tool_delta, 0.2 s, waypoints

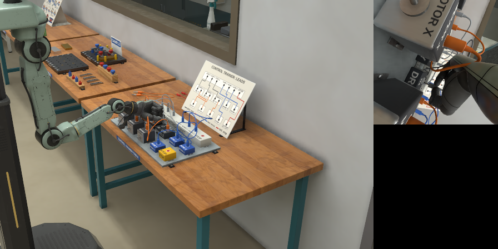R -102 993 2080, 92 34 -19, 17 7 98, 0, tips 22 42 129, 25 66 131, 8 54 76, -14 52 67. Base. Camera 1078, 0 44 90, 100 -1 0

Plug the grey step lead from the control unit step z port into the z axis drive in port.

R500500500500499502500t501508496i502492495m500500500r500500500 B500500500
